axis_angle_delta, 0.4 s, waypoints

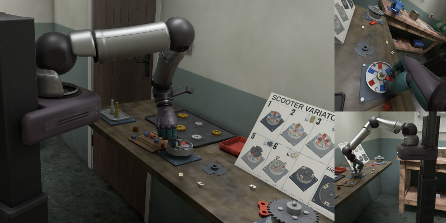R 485 -127 55, 11 -13 -99, -78 -62 -1, 9, tips 15 30 124, 16 62 125, 7 45 63, -10 42 56, -22 42 51. Base. Camera -611 -820 624, 79 52 -33, 57 -82 7

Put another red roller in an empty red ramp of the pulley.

position: 0.4 0.3 2.5; rotation: 0.25 0.22 0.94 6.2; gripper: 0.9; thumb: 0.0 0.1 0.0; index: -0.1 0.0 0.0; middle: -0.1 -0.2 0.9; ring: 0.0 -0.2 0.8; little: 0.0 -0.2 0.5
base: 0.0 0.0 0.0
